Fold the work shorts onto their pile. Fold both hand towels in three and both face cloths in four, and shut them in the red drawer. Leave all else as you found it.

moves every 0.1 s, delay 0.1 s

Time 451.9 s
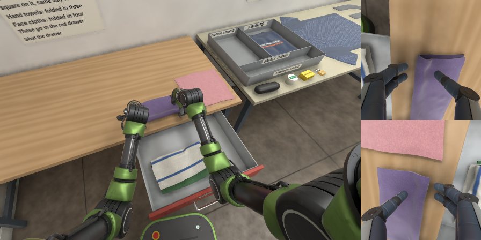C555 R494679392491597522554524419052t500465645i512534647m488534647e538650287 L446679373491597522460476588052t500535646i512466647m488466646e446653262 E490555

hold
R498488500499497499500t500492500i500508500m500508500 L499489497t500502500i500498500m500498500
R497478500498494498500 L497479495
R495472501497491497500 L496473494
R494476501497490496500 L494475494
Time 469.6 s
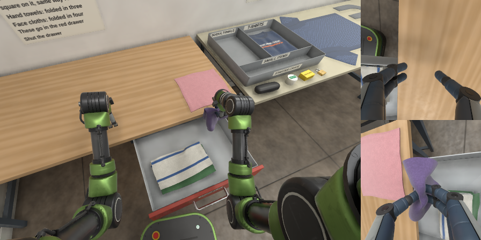C555 R542663378501594533539530413002t500491642i512510645m488512645e550656268 L419660364495599513459486590056t500537646i512464647m488464646e438651267 E490555

hold
hold
hold
hold
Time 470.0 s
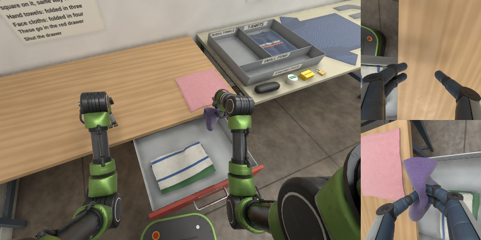C555 R542663378501594533539530413002t500491642i512510645m488512645e550656268 L419660364495599513459486590056t500537646i512464647m488464646e438651267 E490555

hold
hold
hold
hold
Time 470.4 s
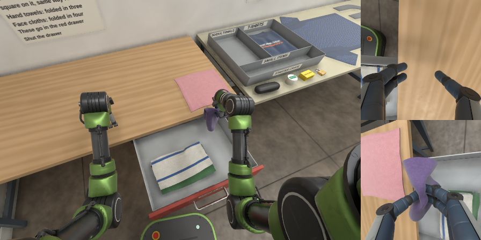C555 R542663378501594533539530413002t500491642i512510645m488512645e550656268 L419660364495599513459486590056t500537646i512464647m488464646e438651267 E490555

hold
hold
hold
hold
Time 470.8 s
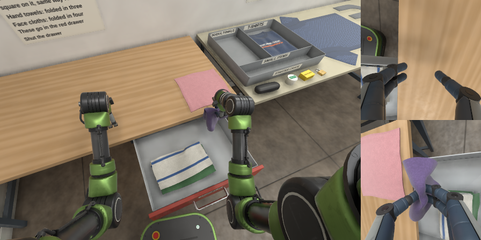C555 R542663378501594533539530413002t500491642i512510645m488512645e550656268 L419660364495599513459486590056t500537646i512464647m488464646e438651267 E490555

R502510496501501500500
R504521492503502500500
R506530490503503501500
R506532492504503501500
R505533495507502502500
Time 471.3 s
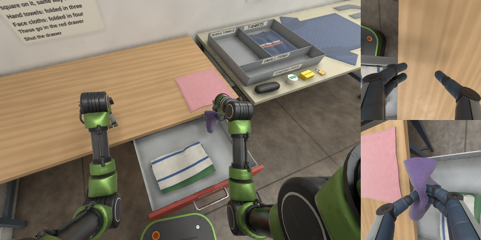C555 R544669376502594535537532413002t500491642i512510645m488512645e550657260 L419660364495599513459486590056t500537646i512464647m488464646e438651267 E490555

R503534498511501504500
R503534499514501505500
R502534500516501506500
R501533500518500507500
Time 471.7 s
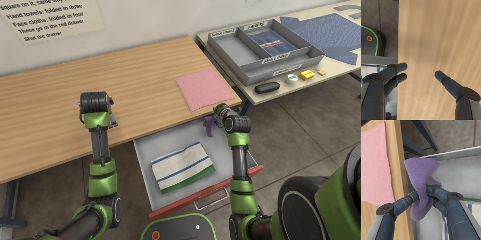C555 R545681376498589546535544417002t500491642i512510645m488512645e550658249 L419660364495599513459486590056t500537646i512464647m488464646e438651267 E490555

R500530501519500508500
R501521500514501506500
R502511500
hold
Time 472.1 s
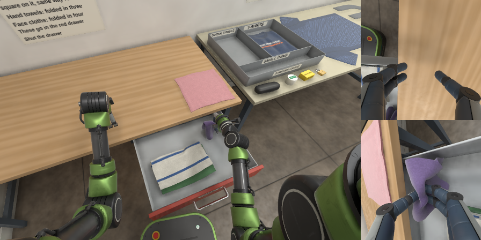C555 R545690377492579561531561427002t500491642i512510645m488511644e550657243 L419660364495599513459486590056t500537646i512464647m488464646e438651267 E490555

hold
hold
hold
hold
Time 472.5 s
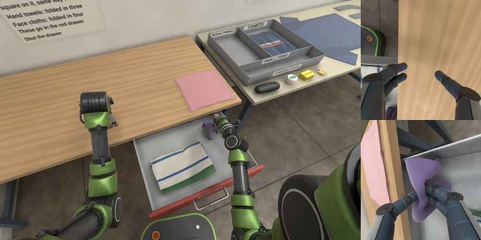C555 R545691377492578562530562427002t500491642i512510645m488511644e550657243 L419660364495599513459486590056t500537646i512464647m488464646e438651267 E490555

R503507490
R507514481500501500500
R513521468499501500500
R517523459498501499500
R518524454494500498500
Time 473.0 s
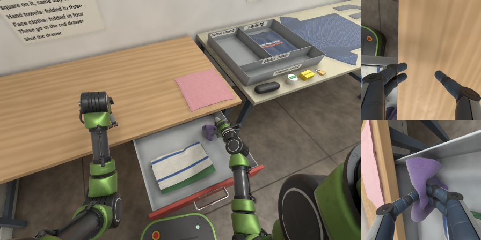C555 R547695370492578562530561427002t500491642i512510645m488511644e548656235 L419660364495599513459486590056t500537646i512464647m488464646e438651267 E490555

R518524454490500496500
R516526458486500494500
R514529464483500493500
R511529472482500493500
